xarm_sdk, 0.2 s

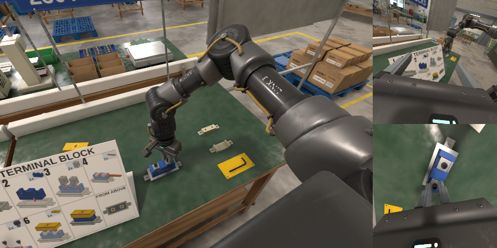R 505 -161 899, 0 0 -100, 84 55 0, 19. L 407 409 1173, 43 -90 -10, -90 -44 4, 110. Head -29 46. Camera 121 -38 1509, 61 -33 -72, -48 -88 0
right.set_servo_cartesian([505.3, -161.3, 899.1, 179.9, 0.0, 123.3])
right.set_gripper_position(147)
left.set_servo_cartesian([407.5, 408.9, 1172.7, 156.8, -83.9, -41.1])
left.set_gripper_position(850)
head.move(-28.6, 45.8)

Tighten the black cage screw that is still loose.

right.set_servo_cartesian([505.1, -161.4, 898.8, 179.9, 0.0, 135.1])
right.set_gripper_position(0)
left.set_servo_cartesian([407.5, 409.0, 1172.1, 156.6, -83.9, -41.0])
head.move(-28.5, 45.7)
